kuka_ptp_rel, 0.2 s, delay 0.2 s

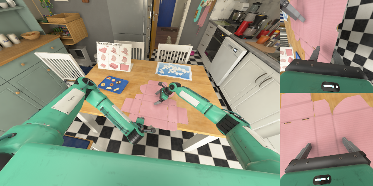R joints 51 28 -64 74 82 -61 129, 664 -81 18, 6 56 -82, 99 -12 0, 110. L joints 73 15 -128 121 10 -88 33, 434 29 14, 70 -9 -71, -70 9 -70, 45. Torso joints 657. Base. Head 6 49. Camera 132 8 685, 65 7 -75, 11 -99 0

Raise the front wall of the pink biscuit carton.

R: GRIP(110.0)
L: PTP_REL {A1 3.57, A2 1.64, A3 3.94, A4 -0.15, A5 9.85, A6 4.70, A7 -4.85}
L: GRIP(44.7)
